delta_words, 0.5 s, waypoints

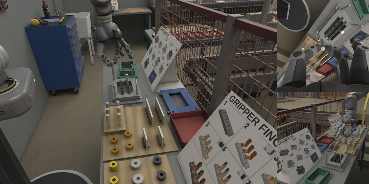R -137 335 830, 4 100 3, 69 -5 73, 10, tips 0 -18 175, 30 94 176, 0 16 177, -30 95 176. Base. Camera 1427, -2 53 85, 100 4 0

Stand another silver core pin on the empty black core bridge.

R right 20 down 51 away 85 ccw 7 close 10t500511496i500500500m500483492r500500500 B500500500
